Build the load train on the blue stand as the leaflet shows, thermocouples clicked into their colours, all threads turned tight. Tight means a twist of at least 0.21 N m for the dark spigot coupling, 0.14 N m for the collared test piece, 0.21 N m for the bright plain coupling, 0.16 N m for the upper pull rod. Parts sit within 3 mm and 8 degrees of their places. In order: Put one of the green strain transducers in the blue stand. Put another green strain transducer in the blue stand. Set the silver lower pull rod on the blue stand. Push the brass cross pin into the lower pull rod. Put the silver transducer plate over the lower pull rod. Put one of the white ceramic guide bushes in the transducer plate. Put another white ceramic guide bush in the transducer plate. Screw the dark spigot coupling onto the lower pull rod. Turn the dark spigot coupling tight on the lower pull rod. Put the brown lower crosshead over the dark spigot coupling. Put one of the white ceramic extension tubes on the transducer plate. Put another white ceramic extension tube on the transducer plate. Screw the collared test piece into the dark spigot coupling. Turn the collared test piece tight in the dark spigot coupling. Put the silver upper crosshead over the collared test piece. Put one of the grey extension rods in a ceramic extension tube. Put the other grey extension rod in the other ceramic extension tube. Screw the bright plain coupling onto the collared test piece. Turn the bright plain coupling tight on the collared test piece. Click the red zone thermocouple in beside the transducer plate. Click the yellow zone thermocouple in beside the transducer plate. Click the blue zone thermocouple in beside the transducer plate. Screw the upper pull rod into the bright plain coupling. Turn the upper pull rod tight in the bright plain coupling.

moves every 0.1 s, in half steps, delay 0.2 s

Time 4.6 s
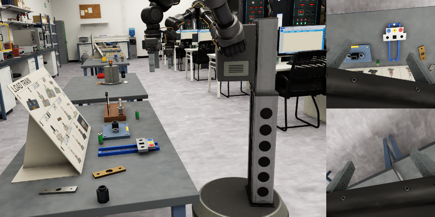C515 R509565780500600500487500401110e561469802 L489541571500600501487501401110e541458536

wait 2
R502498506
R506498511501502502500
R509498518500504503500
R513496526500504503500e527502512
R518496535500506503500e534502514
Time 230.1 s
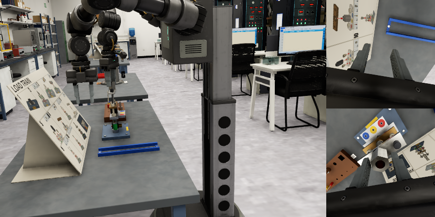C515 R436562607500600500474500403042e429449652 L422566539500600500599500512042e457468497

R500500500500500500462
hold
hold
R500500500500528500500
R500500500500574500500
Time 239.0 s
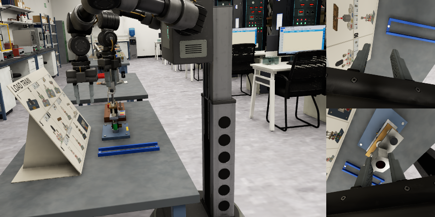C515 R436562607500600500555500584030e421465659 L422566539500600500599500512042e457468497

R500500500500624500500
R500498500500624500500
R500498500500622500500e501494502
R500498500500610500500e504484499
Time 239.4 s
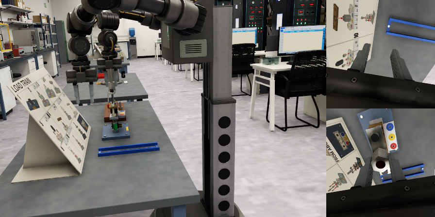C515 R436562607500600500600500499030e419469660 L422566539500600500599500512042e457468497

R501498502498588501500
R501498502498552501500
R500498500500524500500
hold
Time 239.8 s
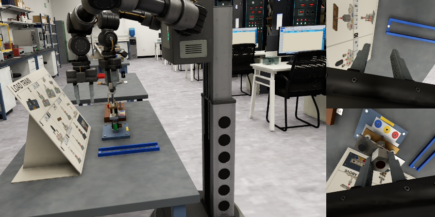C515 R436563607500600500575500434030e419469660 L422566539500600500599500512042e457468497

hold
hold
hold
hold
hold
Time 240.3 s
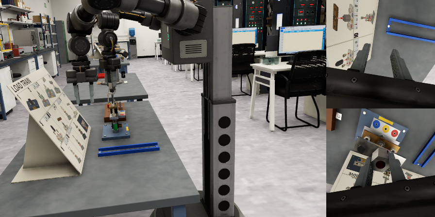C515 R436563607500600500571500430030e419469660 L422566539500600500599500512042e457468497

hold
R500496500500500500512
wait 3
R501500502
hold
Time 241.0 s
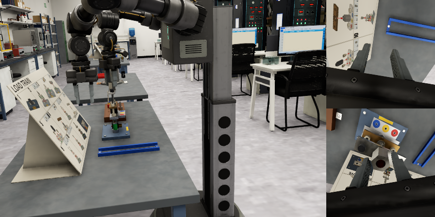C515 R436562607500600500571500430042e419469660 L422566539500600500599500512042e457468497

R500500500500474500500
R500500500500426500500e503486497
R501500502500390500500
R501500502500378500500
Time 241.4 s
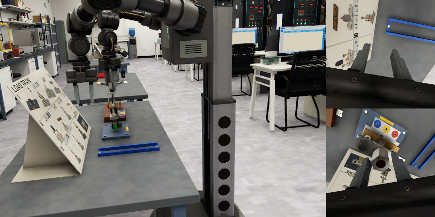C515 R436562607500600500580500440042e419469660 L422566539500600500599500512042e457468497

R500500500500376500500e509478492
R500500500500376500500
R500498500498376501500
R500500500498376501500e507480497
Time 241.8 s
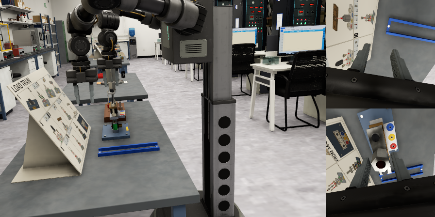C515 R436562607500600500597500523042e420465659 L422566539500600500599500512042e456468497

R500500500500376500500
R501500502500376500500
R500498500500376500500e511478491
R500498500498374501500
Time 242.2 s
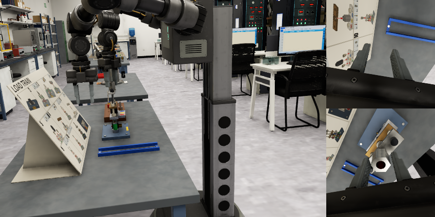C515 R436562607500600500553500585042e422461658 L422566539500600500599500512042e457468497

R502500499498376501500
R501500502500376500500e512480490
R498500501501376502500
R500498500498376501500
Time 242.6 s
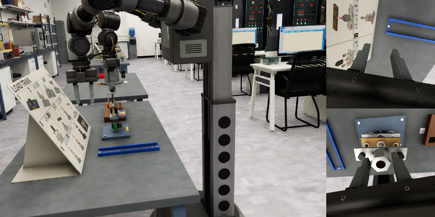C515 R436562607500600499457501590042e424457656 L422566539500600500599500512042e457468497

R500500500500374500500e512480490
R500500500500376500500
R500500500500376500500
R501500502500376500500e514480489
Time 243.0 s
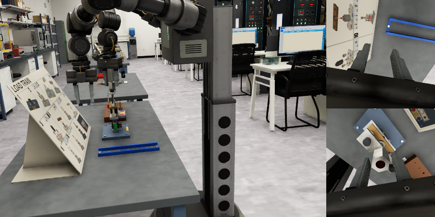C515 R436562607500600500403500523042e427453654 L422566539500600500599500512042e457468497

R500498500500376500500e505492496
R500498500498376501500
R500500500500384500500
R498500501500400500500e500500500
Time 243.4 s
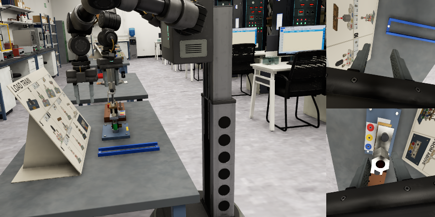C515 R436562607500600500421500439042e429450652 L422566539500600500599500512042e456468497

R500500500500428500500e489514509
R500500500500462500500
R501500502500486500460
R500500500500498500460
